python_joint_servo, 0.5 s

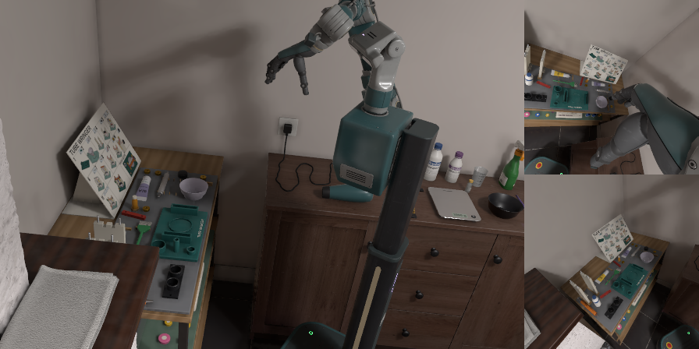R joints 151 3 -78 97 116 -99 98, 268 163 651, 0 0 -100, 100 0 0, 96, tips 15 -12 123, 21 106 124, 4 106 125, -13 107 122, -28 104 102. Torso joints 775. Base. Camera -318 1411 1194, 38 -76 -52, -86 -50 10
arm.servo_j([2.641, 0.053, -1.366, 1.692, 2.025, -1.728, 1.719])
arm.gripper.move(0.096)
arm.move_thumb(0.015, -0.012, 0.123)
arm.move_index(0.021, 0.106, 0.124)
arm.move_middle(0.004, 0.106, 0.125)
arm.move_ring(-0.013, 0.107, 0.122)
arm.move_little(-0.028, 0.104, 0.102)
torso.move(0.775)
base.move(0.000, 0.000, 0.000)

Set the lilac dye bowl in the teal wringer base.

arm.servo_j([2.644, 0.057, -1.362, 1.696, 2.029, -1.730, 1.722])
base.move(0.065, 0.069, 0.289)
